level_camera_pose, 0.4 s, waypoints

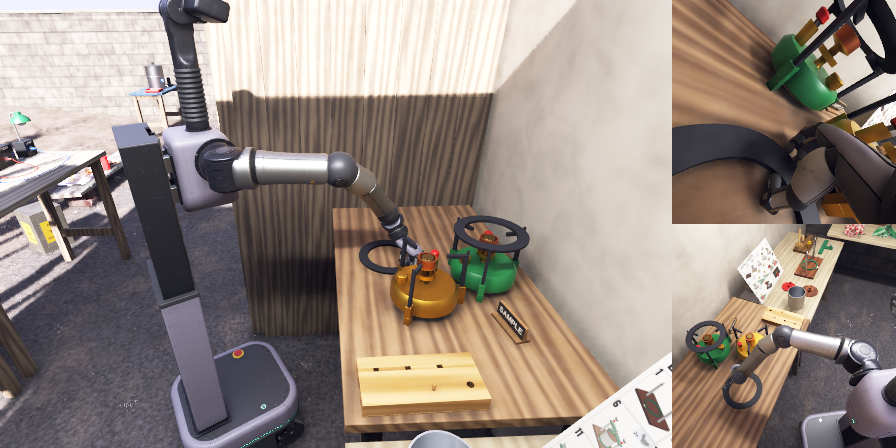R 243 701 990, 1 100 1, 78 -1 -63, 20, tips 13 16 90, 14 60 91, 5 36 62, -8 34 56. Base. Camera 697, 0 48 88, 100 1 0
R561675498501600501578499437020t500500500i500500500m500500500r500500500 B500500500

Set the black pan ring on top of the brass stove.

R560677498500600501578500437011t501509498i501487497m500500499r500500499
